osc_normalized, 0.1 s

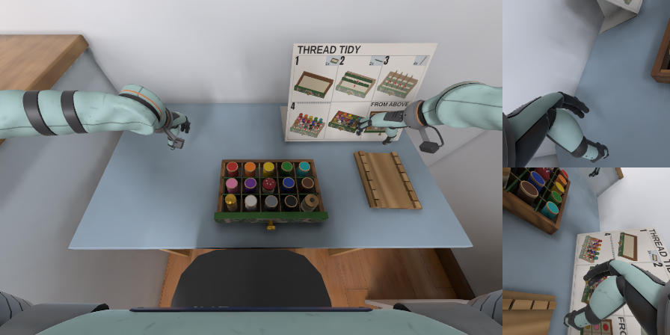R 490 -363 114, 15 -22 -97, 62 78 -8, 60, tips 12 3 105, 18 76 105, 3 75 106. L 487 214 113, 0 25 -97, -95 29 8, 60, tips 13 -3 104, 18 -76 105, 3 -76 105. Base. Head 0 52. Camera 132 0 531, 51 0 -86, 0 -100 0

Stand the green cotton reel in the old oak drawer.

[0.000, 0.000, 0.000, 0.000, 0.000, 0.000, -0.50, 0.000, 0.000, 0.000, 0.000, 0.000, 0.000, 0.000, 0.000, 0.000, 0.000, 0.000, 0.000, 0.000, 0.000, 0.000, -0.49, 0.000, 0.000, 0.000, 0.000, 0.000, 0.000, 0.000, 0.000, 0.000, 0.000, 0.000, 0.000, 0.000, 0.000]
